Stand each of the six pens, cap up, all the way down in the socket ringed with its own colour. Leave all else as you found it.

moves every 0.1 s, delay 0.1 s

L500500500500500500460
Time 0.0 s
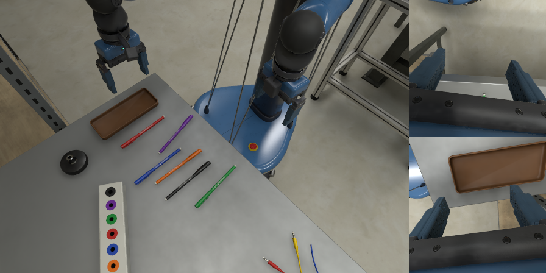C559 R449639377500599489429492430094e490586452 L545639356500600500558500419094e589589422

R500497500499500501500 L497497498498500501460
R500494501497500502500 L493493495496499504460
R499491503493501504500 L482492487491499508500
R497489505489503508500 L468492477486498512460
R495488508485503511500 L457492470484497514460
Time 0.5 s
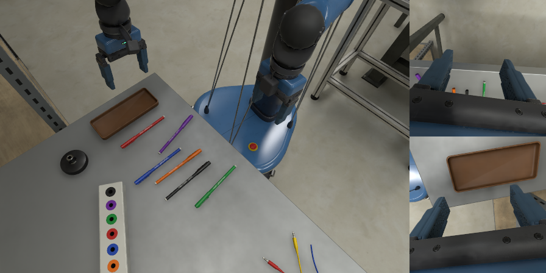C559 R449636378495598481429483432094e492587456 L539637351492599490559497420066e590589422

R494487510482503513500 L451492466484497516471
R493486511482504513500 L448493464485498518500
R493485511482504513500 L448493464486498518500
R493486512482503514500 L449493464487498518500
R493486513483503514500 L452494465487498519500
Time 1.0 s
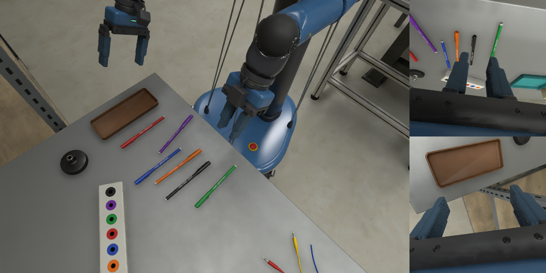C559 R445628385468580450435443450094e507594480 L509633330461583460566495425030e586592411

R495486513486502512500 L458495470488498518500
R496487512489502509500 L466495476491499516500
R497491510492501506500 L476496483494500511500
R498494507 L485498489496500506500
R499497504499500501500 L492499495498500503500
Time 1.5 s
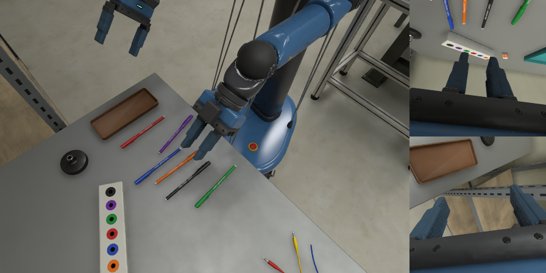C559 R443622390456564437443426464094e515593492 L492631318444565449568500426030e581593406

hold
L500499499
R500499500
hold
R500502500 L500503500
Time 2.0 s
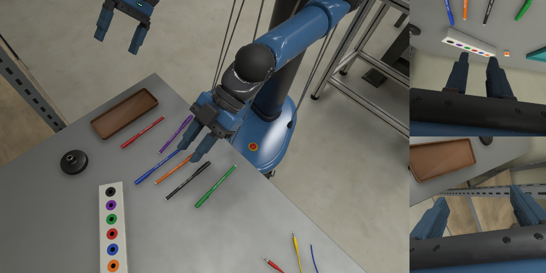C559 R443622391456564437443426464094e515593492 L492631318444564448568500426030e581593405

R500510500e500509500 L500510500e500509500
R500518500e500518500 L500517500e500518500
R500523500e500522500 L500522500e500522500
R500523500e500521500 L500523500e500521500
R500521500e500521500 L500521500e500520500
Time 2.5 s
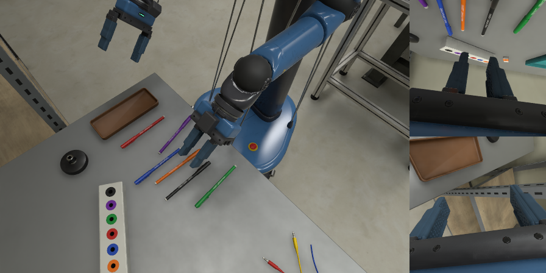C559 R443630391456564437443426464094e515600492 L492639318444564448568500426030e581599405

R500514500e500520499 L500515500e500520500
R500506500
hold
hold
hold
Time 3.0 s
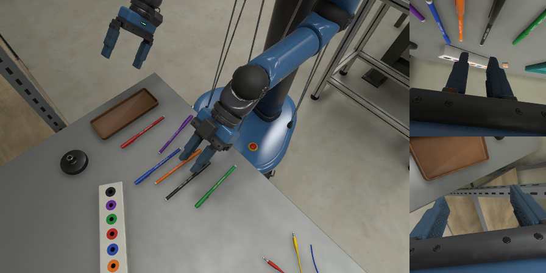C559 R443636391456564437443426464094e515607492 L492644318444564448568500426030e581607405

hold
L503510499
L506519498
L505520497
L502518496
L499516496
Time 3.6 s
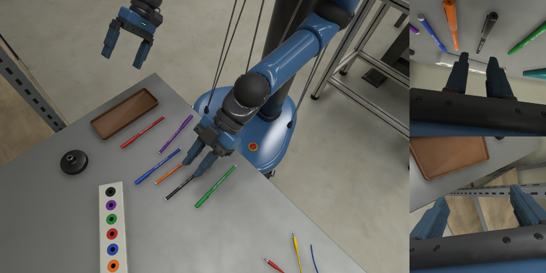C559 R443636391456564437443426464094e515607492 L493651317444564448568500426030e581607406

L497514497
L497510498
L498506499
L499503499
hold
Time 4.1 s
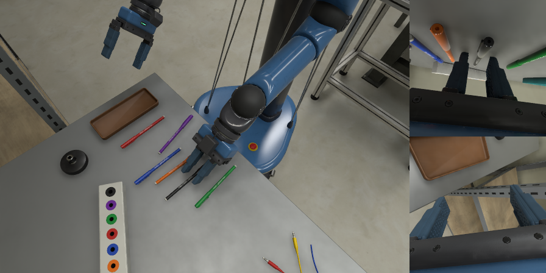C559 R443636391456564437443426464094e515607492 L492658315444564448568500426030e579607404

hold
L500500500500500500470
hold
hold
hold
hold
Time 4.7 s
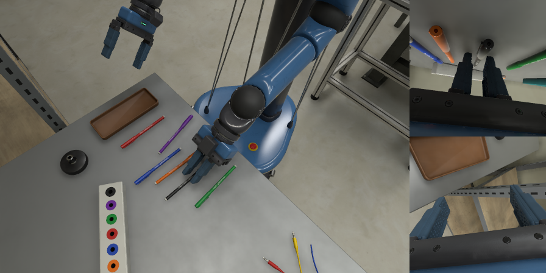C559 R443636391456564437443426464094e515607492 L492658315444564448568500426007e578607404

hold
hold
hold
L500492501499500500504
L499484501498502498500
L493478501495509490500
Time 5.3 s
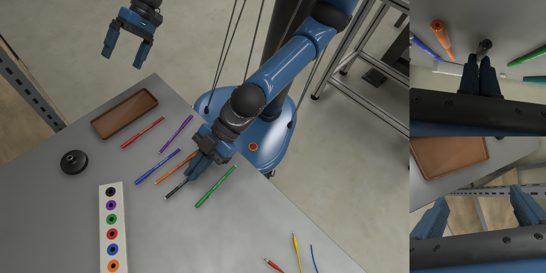C559 R443636391456564437443426464094e515607492 L492654315444564448567498425007e579607404

L487475500491515483500
L482475500489519479500
L479478501489521477500
L477480500489522476500
L476482500488522476500
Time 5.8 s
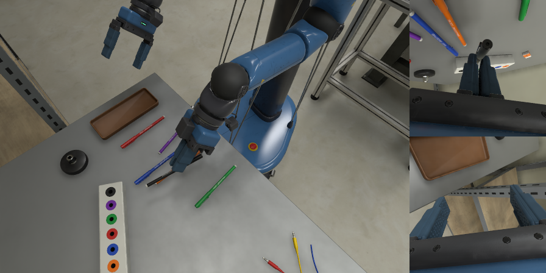C559 R443636391456564437443426464094e515607492 L482642316454575453528462412007e570607395

L475482500488522477500
L475482500489522477500
L475483499489522476500
L474485499489521476500
L474485499490521476500
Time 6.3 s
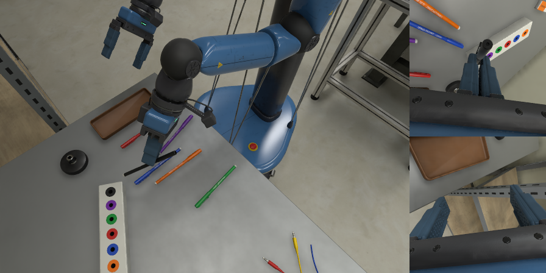C559 R443636391456564437443426464094e515607492 L468632315470582451469443424007e551604384

L474486499491522476500
L475487498491522475500
L476489497491521475500
L477491497491521475500
L478494497491521475500
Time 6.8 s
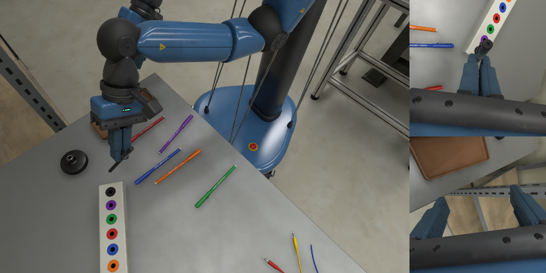C559 R443636391456564437443426464094e515607492 L454626314489583445419461456007e531596378

L480497496493520475500
L483500495494518476500
L488504494495514480500
L493507494496511485500
L497508494498507491500
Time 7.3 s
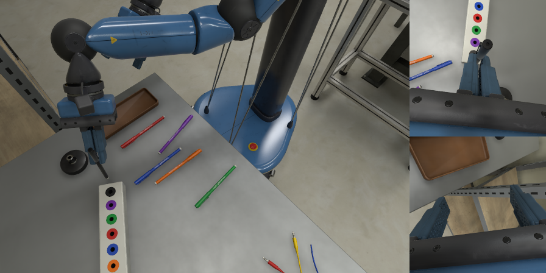C559 R443636391456564437443426464094e515607492 L446627311505578437401496487007e518586376

L499507494499503496500
L501505497
hold
L500500500
L500500500500500500500
hold
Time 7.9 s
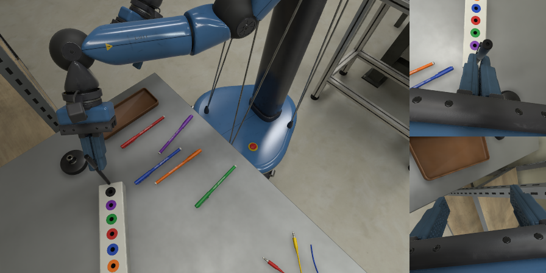C559 R443636391456564437443426464094e515607492 L446630309506577437401500490007e517585375

L500500498
L501500496
L501500495
L501501495
L501501496
L501500496
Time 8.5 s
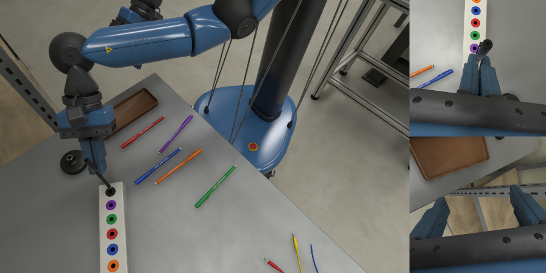C559 R443636391456564437443426464094e515607492 L446630307506577437401500490007e516585374

L501500495
L501501495
L500503497
L500504500
L500504501
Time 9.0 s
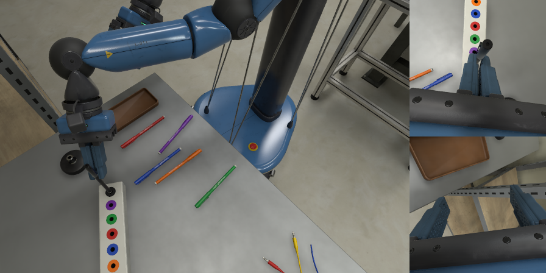C559 R443636391456564437443426464094e515607492 L446631305506577437401500490007e516584373

L501505500
L500505500
L500505500
L500504500
L501504500
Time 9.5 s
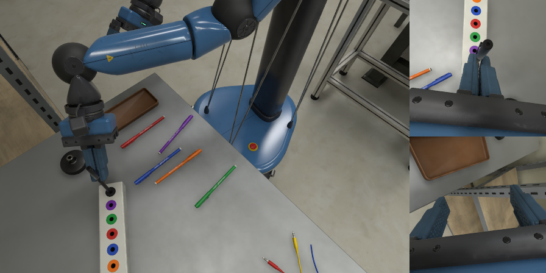C559 R443636391456564437443426464094e515607492 L446634305506577437401500490007e516584373

L501505500
L500505500
L500504500
L500504500
L500505501
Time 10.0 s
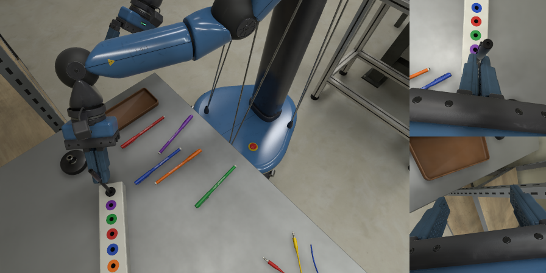C559 R443636391456564437443426464094e515607492 L446637305506577437401500490007e516584373

L500505500
L500504500
L500504500
hold
hold
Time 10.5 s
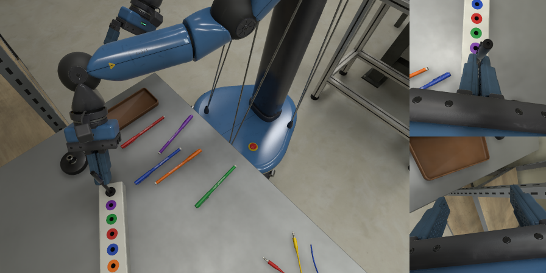C559 R443636391456564437443426464094e515607492 L446639305506577436401500490007e516584373

L500501500500500500514
hold
hold
R500499500
hold
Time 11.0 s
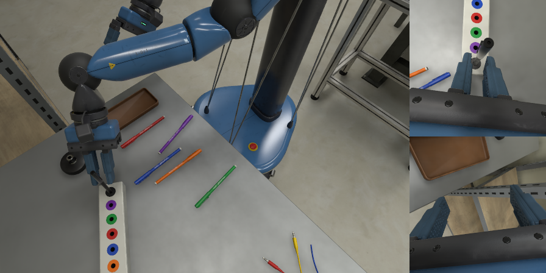C559 R443636391456564437443426464094e515607492 L446639305506577436401500490021e516584373

hold
hold
hold
hold
L500498508
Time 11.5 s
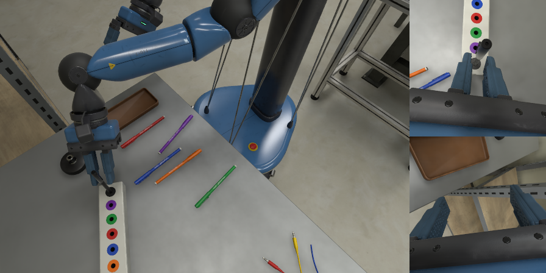C559 R443635391456564437443426464094e515607492 L446639305506577436401500490021e516584373

L500496517502501498500
L501496529509505493500
L502496538517509489500
L505499540522513486500
R500500500 L508502538525516486509
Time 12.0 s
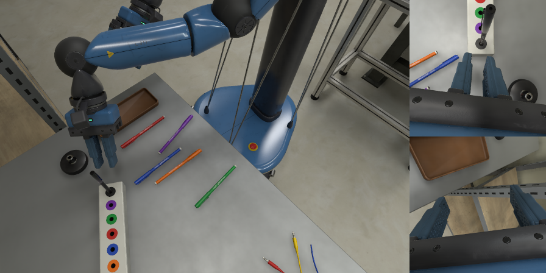C559 R443635391456564437443426464094e515607492 L447638317509584447401510498021e516585376

L510504536527517487500
L511506533527518489500
L511507531527520491500
L511509529528520493500
L510510526527519495500
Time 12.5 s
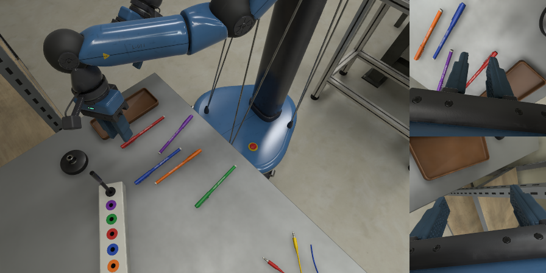C559 R443636391456564437443426464094e515607492 L452640336519597487411523540030e515583374

L509512521525518498500
L507515516521515500500
L505517511516511500500
L503515506509507500500
L502511503
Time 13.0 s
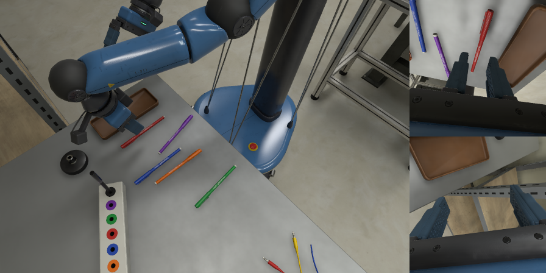C559 R443636391456564437443426464094e515607492 L456649347525594522430502572030e512579368

L501505501501500501500
hold
hold
hold
L500506500
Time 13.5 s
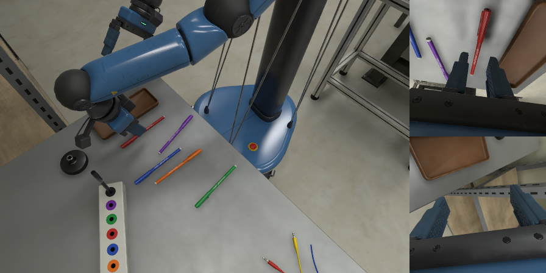C559 R443635391456564437443426464094e515607492 L457651348524594524431500572030e512579368

L501513501
L502515501
L502514501
L501511501
L501507501
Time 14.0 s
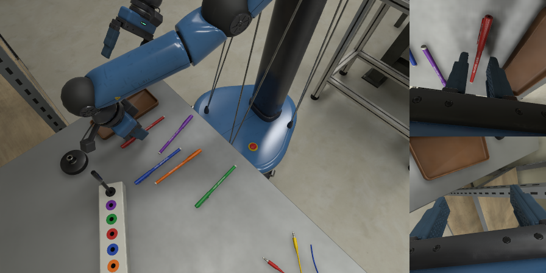C559 R443636391456564437443426464094e515607492 L457658348525594524431500572030e511577367

hold
hold
L500500500500500500470
hold
hold
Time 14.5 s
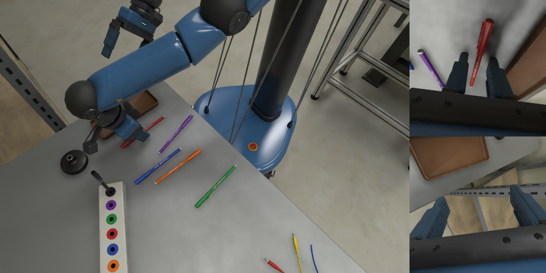C559 R443635391456564437443426464094e515607492 L457659348525594524431500572030e511577367

hold
hold
hold
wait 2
L500495500500500500504
L501490501499498500500
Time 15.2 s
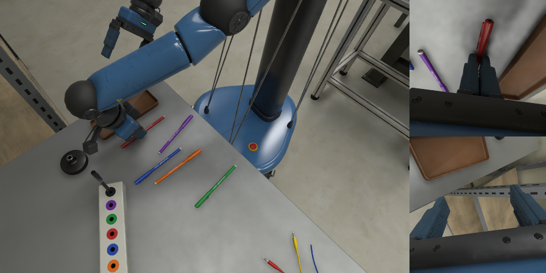C559 R443636391456564437443426464094e515607492 L457659348525594524431500572007e511577367

L503486503499488500500
L506485504499478500500
L506487503498471500500
L506490501499467499500
L504493500500466499500
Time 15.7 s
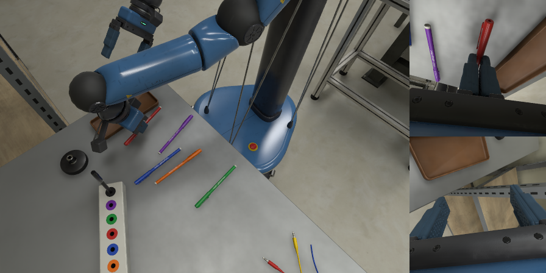C559 R443635391456564437443426464094e515607492 L459652349515595528410501543007e522588370

L503495498501466499500
L503496497502465498500
L503496496503465498500
L503497495504466498500
L503497493504466498500
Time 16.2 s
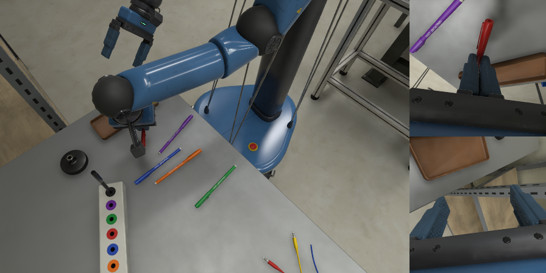C559 R443636391456564437443426464094e515607492 L461649348498594534401504484007e530593370

L502496492505466497500
L502496492507467497500
L502497491508467497500
L502497491508467497500
L502497490509467497500
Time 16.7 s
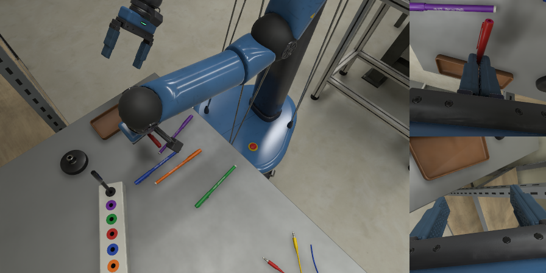C559 R443636391456564437443426464094e515607492 L462648343478590537436515425007e539597371

L502497489510467497500
L502497488511468497500
L503498488512468497500
L503498488513469498500
L502498487514469498500
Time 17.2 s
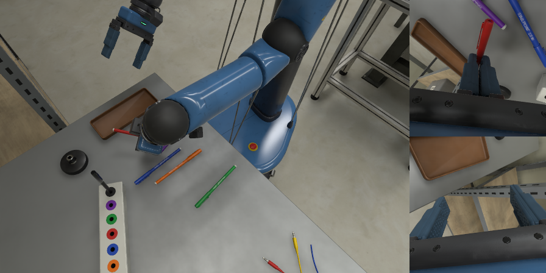C559 R443635391456564437443426464094e515607492 L464646337461585536487534407007e544599371

L503498487515469498500
L503498487516470498500
L503495486517470498500
L503493485517470498500
L502491485518471499500
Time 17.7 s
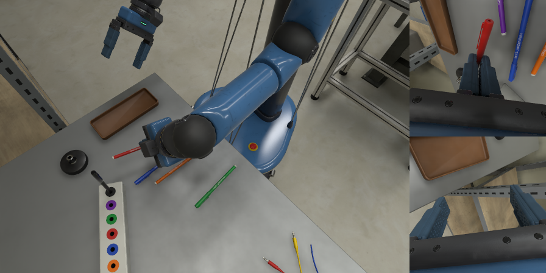C559 R443636391456564437443426464094e515607492 L465644329443576531544560433007e551601372

L502489486519472500500
L502488486520472500500
L502487485521473500500
L502486484522473500500
L502486485522474501500
